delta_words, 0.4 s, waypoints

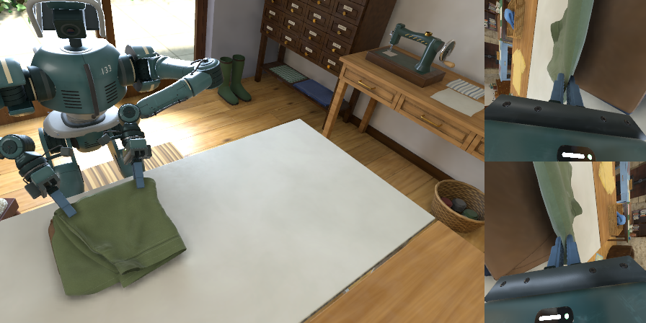R -359 711 589, 67 59 -45, 37 -79 -48, 8. L -211 712 709, 27 60 -75, -38 79 49, 8. Base. Camera 1639, 8 64 77, 99 -12 0

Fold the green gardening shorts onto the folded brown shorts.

R left 16 down 21 away 21 tipnear 1 tipright 1 close 2 L left 16 down 21 away 20 tipnear 1 tipright 1 close 1 B500500500
